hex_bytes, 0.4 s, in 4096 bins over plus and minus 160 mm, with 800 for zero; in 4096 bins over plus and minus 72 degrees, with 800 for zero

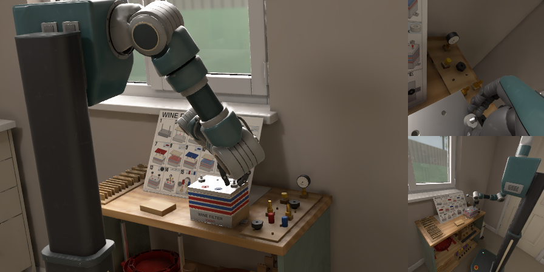R 49 571 1491, 1 100 0, 100 -1 -4, 20, tips 14 27 125, 24 61 126, 7 64 126, -10 42 58, -22 41 53. Base. Camera 701, -2 27 96, 100 7 0

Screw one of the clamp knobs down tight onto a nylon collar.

85D8C26A180280372796E80C7AC8008008918008008788008027E18488007F4823800800800
